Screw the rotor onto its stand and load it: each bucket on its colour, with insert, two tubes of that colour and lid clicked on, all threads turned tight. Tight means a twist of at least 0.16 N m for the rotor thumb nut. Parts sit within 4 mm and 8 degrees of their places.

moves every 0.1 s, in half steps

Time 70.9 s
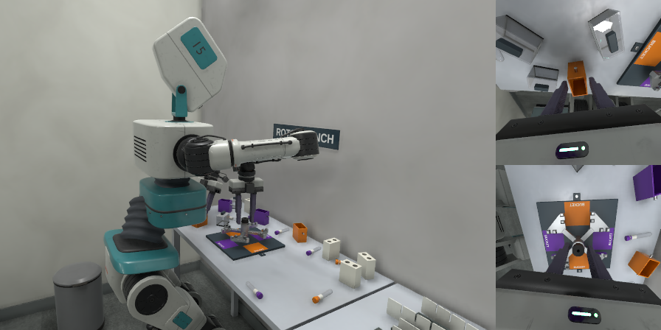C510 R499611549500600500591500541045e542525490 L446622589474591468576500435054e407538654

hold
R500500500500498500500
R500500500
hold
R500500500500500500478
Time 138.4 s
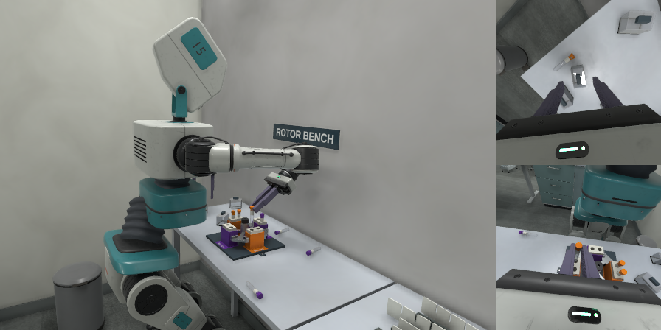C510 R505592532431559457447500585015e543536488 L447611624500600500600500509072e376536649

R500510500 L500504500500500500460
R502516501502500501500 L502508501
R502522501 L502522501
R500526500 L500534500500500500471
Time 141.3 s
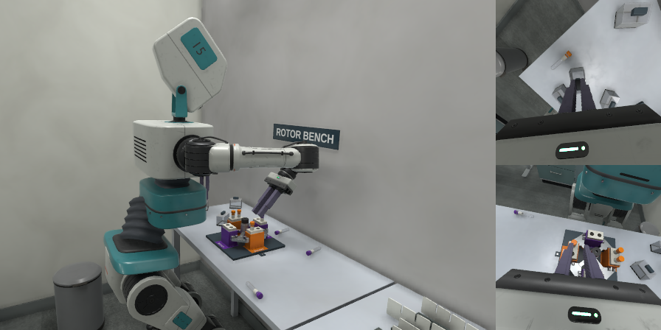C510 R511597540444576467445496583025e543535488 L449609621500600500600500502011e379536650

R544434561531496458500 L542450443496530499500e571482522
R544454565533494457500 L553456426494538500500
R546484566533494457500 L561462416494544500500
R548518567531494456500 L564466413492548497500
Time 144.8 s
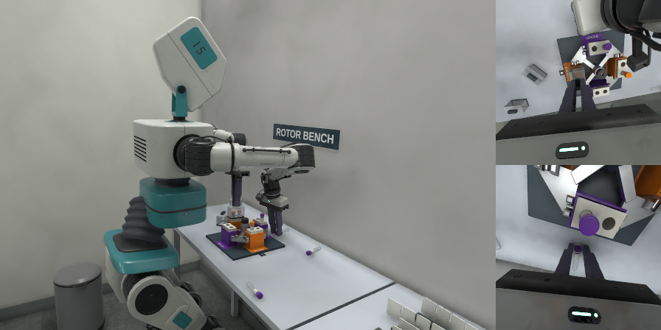C510 R533631571514598512435500576025e541536495 L489600564501600491553492415011e452533636

L502506494515500501500
L501506496513500500500
L501506498
L500504500
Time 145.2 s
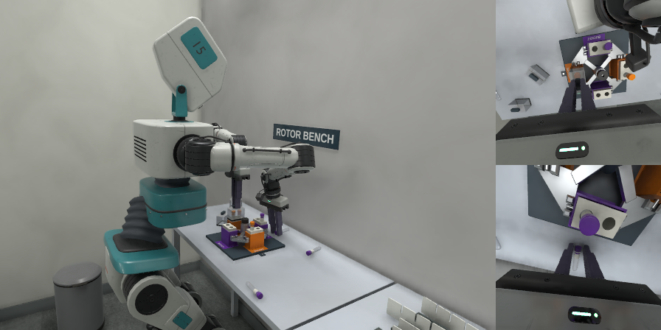C510 R533631571514598512435500576025e541536495 L489601563500600499553499415011e457531632

L499502502500500500500
hold
L500500500
hold
L500502500
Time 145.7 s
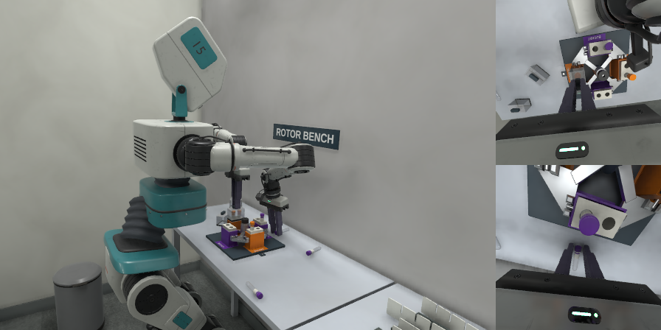C510 R533631571514598512435500576025e541536495 L489601563500600500553499415011e457532632

L500506500
L500510500
L500516500
L500524500
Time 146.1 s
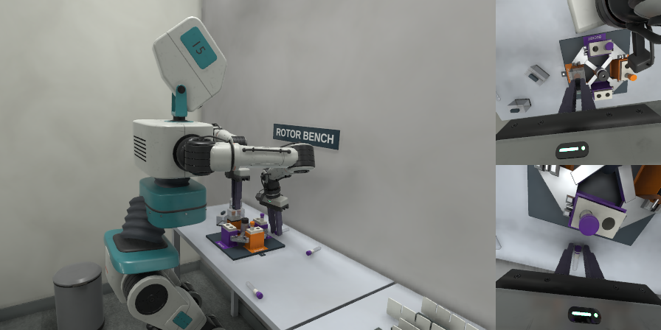C510 R533631571515598512435500576025e541536495 L489602563500600500553500415011e457532632

L500528500
L500532500
hold
L500530500
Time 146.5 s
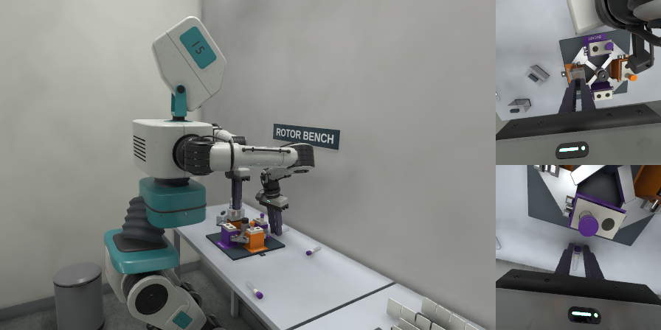C510 R533631571515598512435500576025e541536495 L489602563500600500553500415011e458532632

L498520499
L498506499
L500496500
L500488500
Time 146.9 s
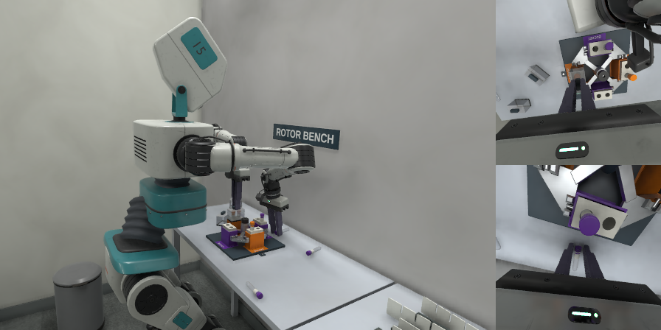C510 R533631571514598512435500576025e541537495 L489602563500600500553500415011e457532632

L500486500
hold
hold
L500498500
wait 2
L499498502
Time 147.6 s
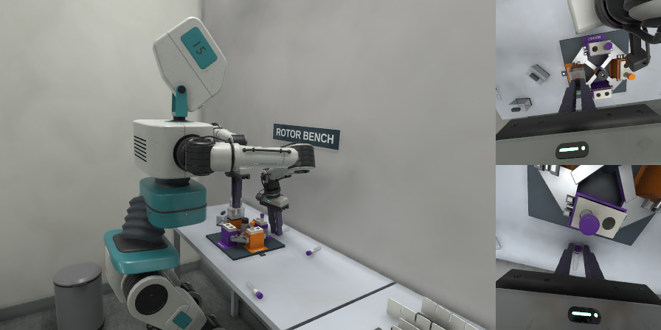C510 R533631571514598512435500576025e541536495 L489600563500600499553499415011e457531632

L501500503
L501504503
L500508500
L500508500
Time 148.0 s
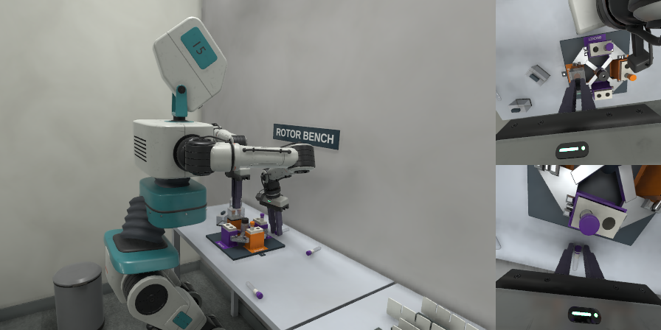C510 R533631571514598512435500576025e541536495 L489601564500600499553499415011e457532632

L500506500
hold
hold
R500500500500500500487 L500500500500500500517
hold
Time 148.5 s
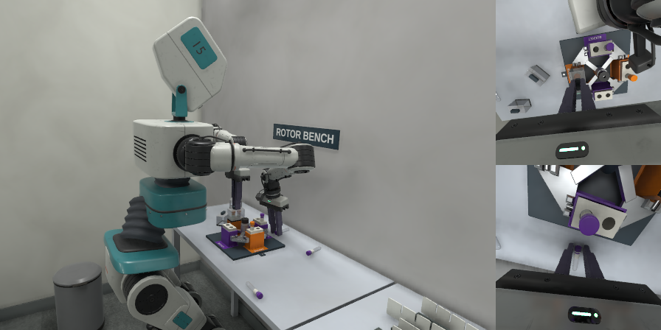C510 R533631571514598512435500576025e541536495 L489602564500600499553499415011e457532632

hold
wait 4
R500500500500500500496
hold
R500496500 L500496500
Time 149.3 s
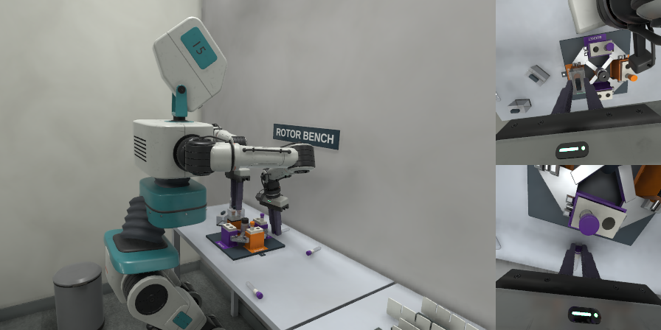C510 R533631571514598512435500576016e541536495 L489602564500600499553499415028e457532632

R500486500 L497484503500498500500
R498470499 L495470507499492502500
R493454495504506506500 L489468519499476504500
R485436494510514514500e508468462 L476474536497456508500e466482528
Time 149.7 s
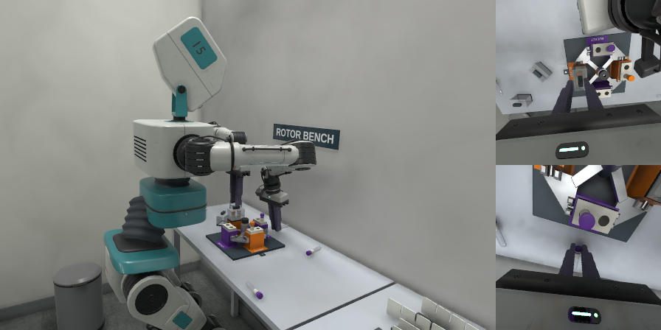C510 R533625570513598513437498577016e542533493 L488597566499600499560500420028e455530634

R473424488516524525500 L465488553497436514500e449488541
R459418485523534536500 L456504567496420518500
R450418479526540546500 L451516574499410519500
R444416477525544554500 L448522577502408522500
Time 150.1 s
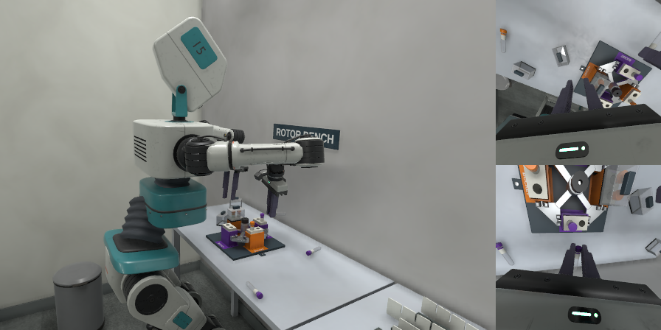C510 R526609568497597526456475586016e544529475 L480596578491599494591506458028e440530645

R443416477521544559500 L447524579505406525500
R443414477517542564500 L449522579507406526500
R441418474514540567500 L449522579511408528500e425502523
R438426471511536568500 L450522577513408528500e432498515
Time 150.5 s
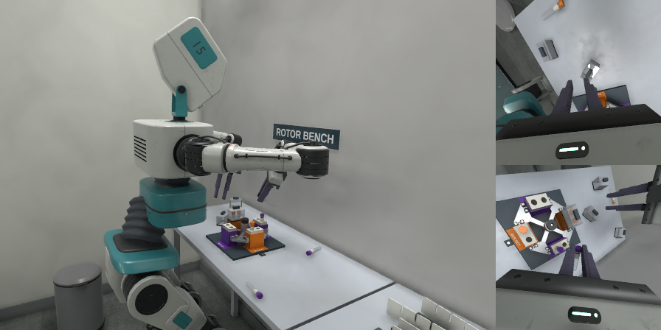C510 R512588561465580548509452587016e541532454 L467602598477596486589526537028e422532652

R434444465508532571500e472524419 L450522577516410532500
R429468461503528573500e467534422 L449522579520412533500
R424492457500524575500e463540427 L449520579522412534500
R421512454498520574500e460546436 L449522579525414537500
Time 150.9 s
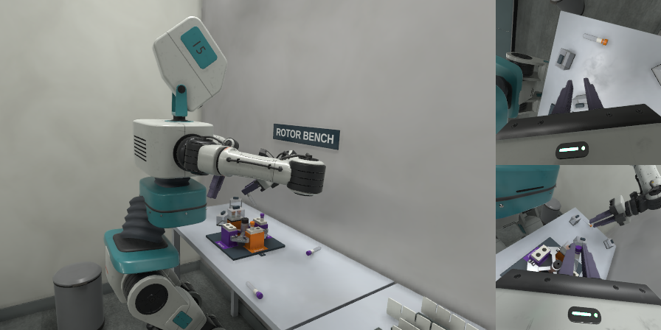C510 R496580553440552562552467578016e534539436 L456607615466592478535534587028e409532654

R428524454496514569500 L451522580527416538500
R440532461496510558500 L452522578528418538500
R455534471495506543500 L455526571529426536500
R473534481497502525500 L461532558527440531500
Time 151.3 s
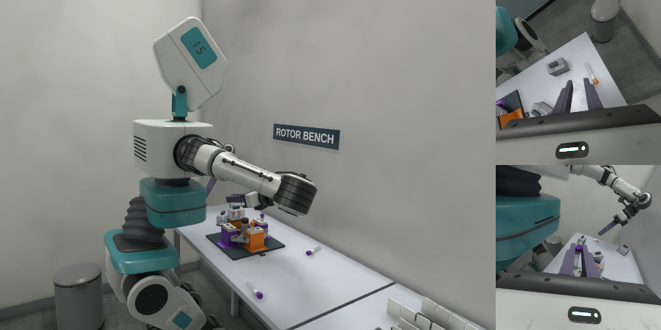C510 R483586544429524567568497573016e527548428 L445612632456585472469515594028e403534654

R488528491498500510500 L473536543521456525500
R496516499 L484536526512474515500
L493526512506490507500
R500502500 L499514504504498501500
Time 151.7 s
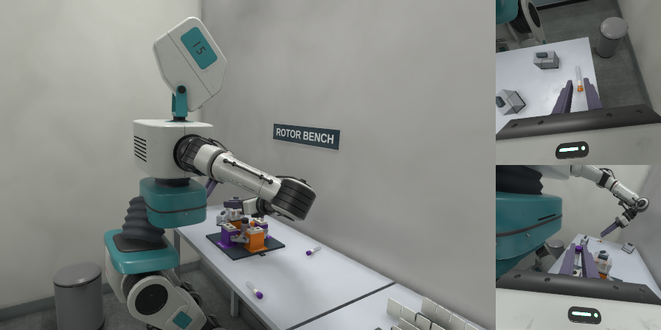C510 R481590543428521566568500573016e527550428 L441619639452582469447500584028e404537654

L500506500
hold
hold
hold
R500502500 L502504501
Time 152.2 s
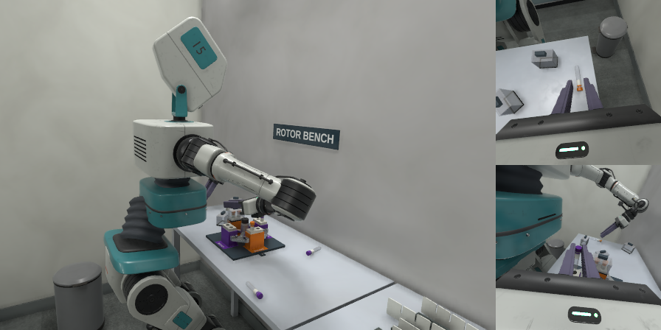C510 R481590543428521566568500573016e527550428 L441620639452582470447500585028e404537654

R500504500 L502510501
R500510500 L500524500
R500516500 L500536500
R500522500501500498500 L500538500
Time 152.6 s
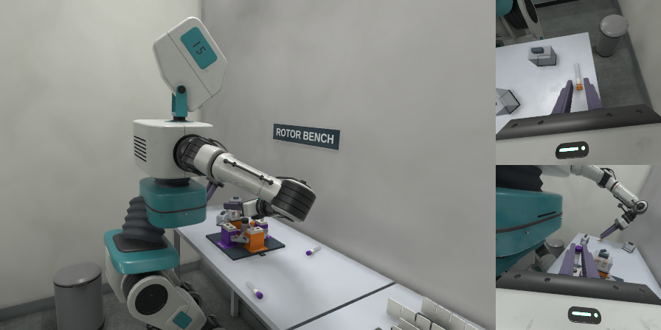C510 R481593543428521566568500573016e527551428 L441625639452582470447500585028e405539654

R500526500 L500532500
R500534500 L500520500
R500540500 L502510501
R500538500
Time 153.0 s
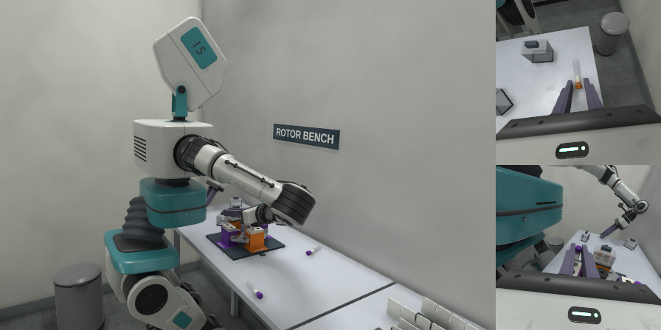C510 R481600543428522566568499573016e527554430 L441630639452582470447500585028e407541654

R500532500500500500500
R500524500
R503516499
R500510500
